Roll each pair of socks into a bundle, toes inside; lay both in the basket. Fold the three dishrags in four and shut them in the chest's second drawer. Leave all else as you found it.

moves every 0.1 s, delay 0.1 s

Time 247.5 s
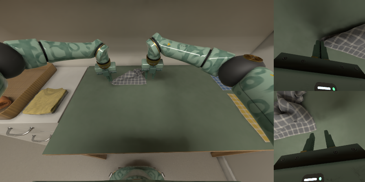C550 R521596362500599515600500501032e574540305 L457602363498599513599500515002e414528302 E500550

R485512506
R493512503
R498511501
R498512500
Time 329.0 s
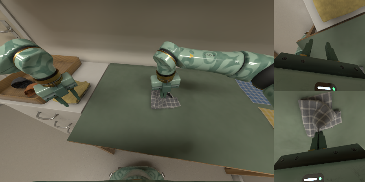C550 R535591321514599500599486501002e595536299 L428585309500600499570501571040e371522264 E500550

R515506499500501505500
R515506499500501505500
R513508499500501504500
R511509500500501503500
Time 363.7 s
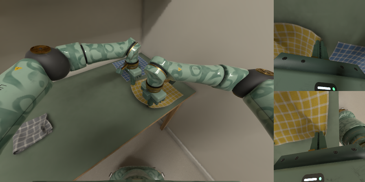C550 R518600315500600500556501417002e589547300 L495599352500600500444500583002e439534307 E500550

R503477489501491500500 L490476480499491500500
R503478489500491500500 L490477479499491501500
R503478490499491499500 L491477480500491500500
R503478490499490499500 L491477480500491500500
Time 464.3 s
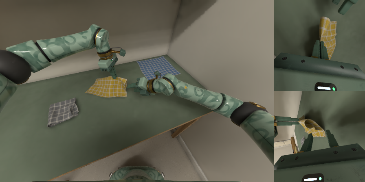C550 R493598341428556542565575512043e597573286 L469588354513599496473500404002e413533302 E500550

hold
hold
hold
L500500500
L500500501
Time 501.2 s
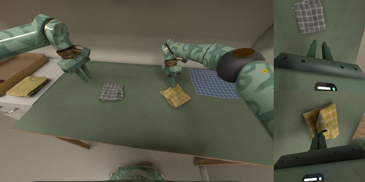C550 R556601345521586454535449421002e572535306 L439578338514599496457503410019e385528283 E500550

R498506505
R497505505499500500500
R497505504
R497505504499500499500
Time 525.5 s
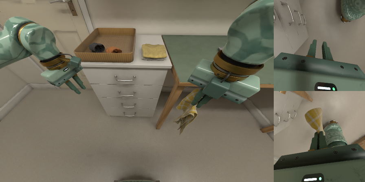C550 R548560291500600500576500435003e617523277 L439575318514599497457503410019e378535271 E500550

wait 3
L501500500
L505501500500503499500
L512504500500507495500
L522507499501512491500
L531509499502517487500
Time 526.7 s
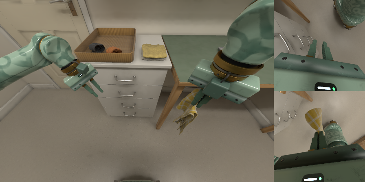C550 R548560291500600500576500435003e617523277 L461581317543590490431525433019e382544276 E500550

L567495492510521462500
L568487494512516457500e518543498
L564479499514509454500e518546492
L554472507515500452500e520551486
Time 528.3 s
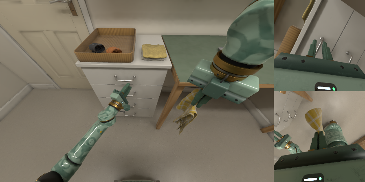C550 R548561291500600500576500435003e617523277 L490599346542491590525597498019e425609237 E500550

L477561481482479516500e527505466
L480554478482483515500e524502471
L484544478484487513500e520500476
L488536479486491511500e516500481
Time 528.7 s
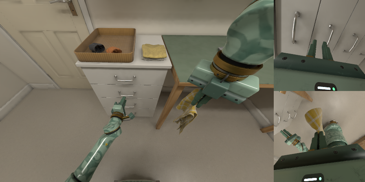C550 R548561291500600500576500435003e617523277 L481623339514521597506597478019e436612223 E500550

L492526483490494508500
L495515489494496505500
L498506495497498502500
hold
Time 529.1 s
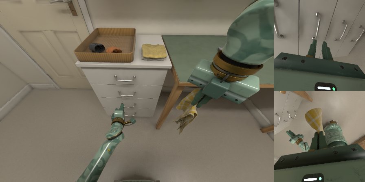C550 R548560291500600500576500435003e617523277 L478633333504534594498594467019e441611217 E500550

hold
hold
hold
L501503510501500500508
L501507520502500500516
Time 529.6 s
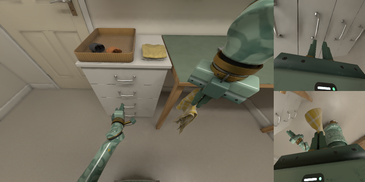C550 R548560291500600500576500435003e617523277 L478633333504534594499594466019e441611217 E500550

L502509526503500500500
L502508525503500500507
L502508525503500500500
L501509525503500500508
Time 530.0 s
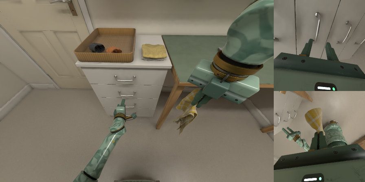C550 R548560291500600500576500435003e617523277 L479637344504530595499595470042e444612225 E500550

L502509525503500500500
L502508522503500500500
L502504514
hold
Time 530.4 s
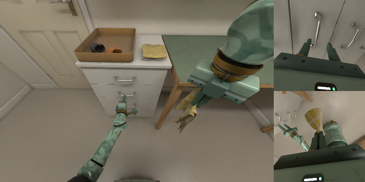C550 R548560291500600500576500435003e617523277 L480640354504526597499597474050e449610234 E500550

hold
L499500499
hold
L500500502
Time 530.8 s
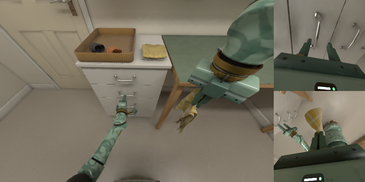C550 R548560291500600500576500435003e617523277 L480640354504526597499597474050e449610235 E500550

L501499504
L501499505500501500497
L501498506
L501498506
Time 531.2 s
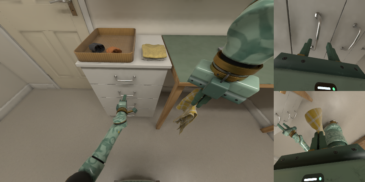C550 R548560291500600500576500435003e617523277 L480640356505526596498597474047e450610237 E500550

L501499505
L501499505
L501499506
L501499506500500499497
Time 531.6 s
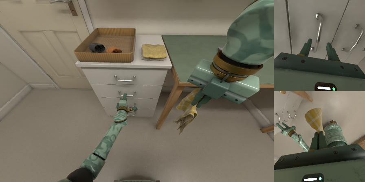C550 R548560291500600500576500435003e617523277 L481640359505526596498597474047e450610239 E500550

L500500505
L500500505
L500500505
L500500506
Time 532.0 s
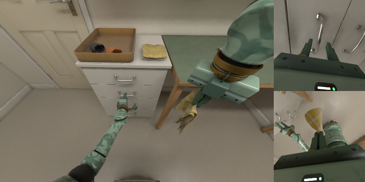C550 R548560291500600500576500435003e617523277 L481640361505526596499597474044e450609242 E500550

L500500506
L500501505500500500497
L500500505
L500500505
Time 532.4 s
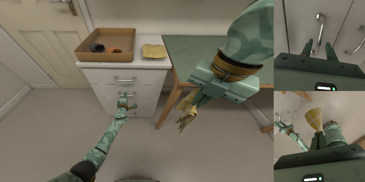C550 R548560291500600500576500435003e617523277 L481641364505526596499597474041e451608245 E500550

hold
hold
hold
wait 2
L500499499500500500479
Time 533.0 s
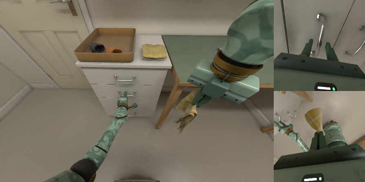C550 R548560291500600500576500435003e617523277 L481641365505526596499597474041e451608246 E500550

hold
hold
hold
L500499500500500500480
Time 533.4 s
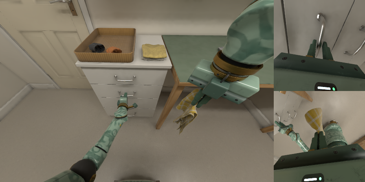C550 R548560291500600500576500435003e617523277 L481641364505526596499597474020e451608246 E500550

hold
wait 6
L500501499
L500501497
L500501495
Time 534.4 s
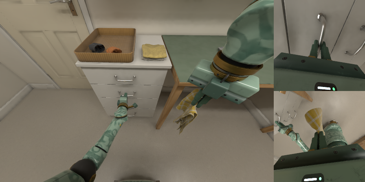C550 R548561291500600500576500435003e617523277 L481640365505526596498597474011e451608246 E500550

L500501492
L500501488
L500501484
L500501481
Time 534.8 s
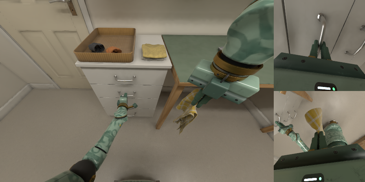C550 R548561291500600500576500435003e617523277 L481640364505526596498597474011e451608245 E500550

L500501479
L500501477
L500501475
L500501473
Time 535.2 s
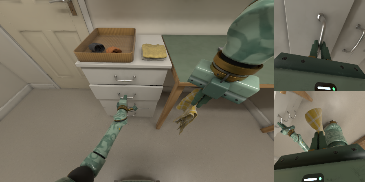C550 R548561291500600500576500435003e617523277 L481640359505526596498597474011e450609240 E500550

L500501473
L500501474
L500501474
L500500474
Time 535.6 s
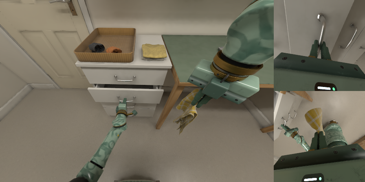C550 R548561291500600500576500435003e617523277 L480640351505526596498597474011e449611232 E500550

L500500473
L500500473
L500500474
L500500474
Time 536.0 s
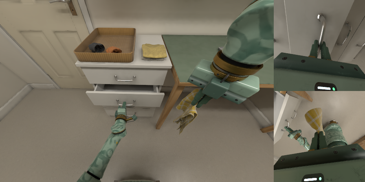C550 R548561291500600500576500435003e617523277 L480640342505526597498597474011e448611223 E500550

L500500474
L500500474
L500500474
L500500474
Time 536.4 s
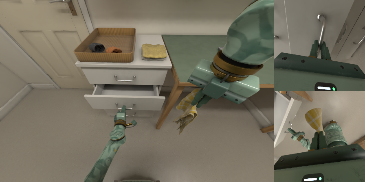C550 R548561291500600500576500435003e617523277 L479640335505526597498597474011e447611216 E500550

L501500473
L501500473
L501500473
L501500473
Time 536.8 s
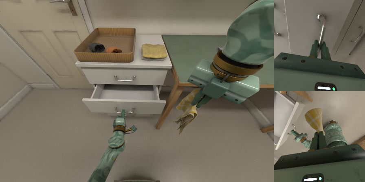C550 R548561291500600500576500435003e617523277 L479640327505526597498597475011e446610209 E500550

L501499474
L501499474499500499500
L501499474
L501499474
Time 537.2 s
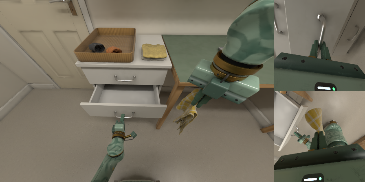C550 R548561291500600500576500435003e617523277 L479640319504526597498597474011e445608201 E500550

L501499477
L501499480
L501499483
L501499486
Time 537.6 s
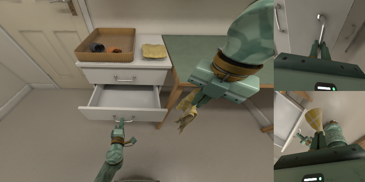C550 R548561291500600500576500435003e617523277 L478641312504526597498597474011e444606196 E500550

hold
L502499492
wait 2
L502499491
L501499489
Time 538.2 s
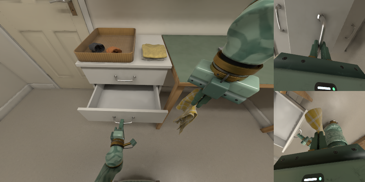C550 R548561291500600500576500435003e617523277 L478641310504526596498597474011e444606195 E500550

L501499487
L501499486
L501499486
L502499486
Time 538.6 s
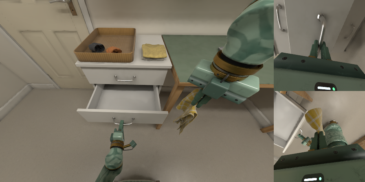C550 R548561291500600500576500435003e617523277 L478641308504526597498597474011e443605193 E500550

L502499486
L502499486
L501499486
L501499487
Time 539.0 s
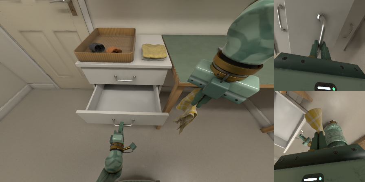C550 R548561291500600500576500435003e617523277 L478641306504526597498597474011e442605191 E500550

L501499487
L501499486
L501499486
L501499486
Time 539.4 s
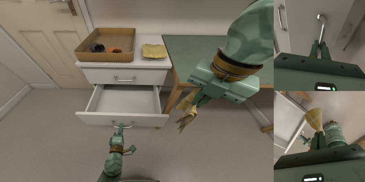C550 R548561291500600500576500435003e617523277 L478641303504526597498597474011e441604190 E500550

L501499486
L501499486
L501498487
L501498487
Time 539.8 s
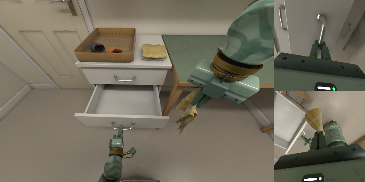C550 R548561291500600500576500435003e617523277 L478641301504526597498597474011e440603188 E500550

L501498486
L501498486
L501498486
L501498487
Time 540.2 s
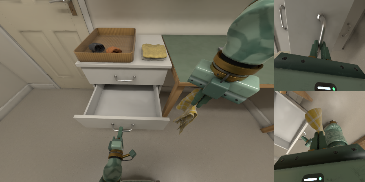C550 R548561291500600500576500435003e617523277 L478641298504526596498597474011e439602186 E500550

L501498486
L501498486
L501498486
L501498487
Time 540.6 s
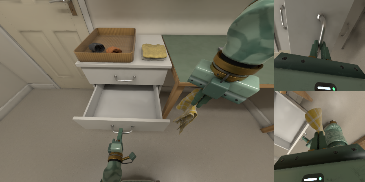C550 R548561291500600500576500435003e617523277 L478641296504526596498597474011e438601185 E500550

L501498487
L501498486
L501498486
L501498486
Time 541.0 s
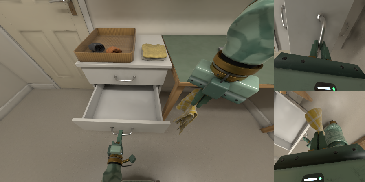C550 R548561291500600500576500435003e617523277 L478641293504526596498597474011e437600183 E500550

L501498487
L501498486
L501498487
hold
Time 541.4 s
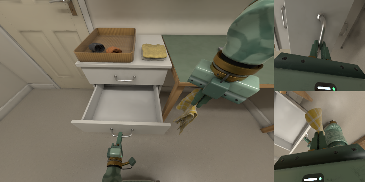C550 R548561291500600500576500435003e617523277 L478641291504526596498597474011e436600182 E500550

hold
hold
L500499499500500500500
hold
hold
